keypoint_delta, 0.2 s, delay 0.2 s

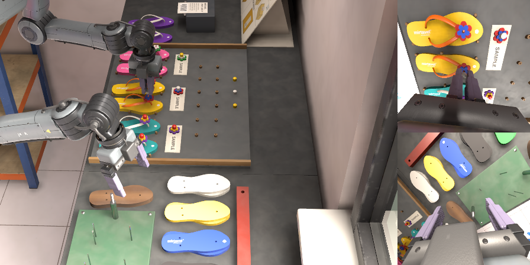R -182 1075 983, 24 97 -5, -49 8 -87, 94. L -181 1191 1465, 0 100 0, 98 0 -21, 11. Base. Camera 2080, -1 69 73, 100 1 0

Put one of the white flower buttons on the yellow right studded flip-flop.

R500500500 L500503500488501503511501498 B500500500
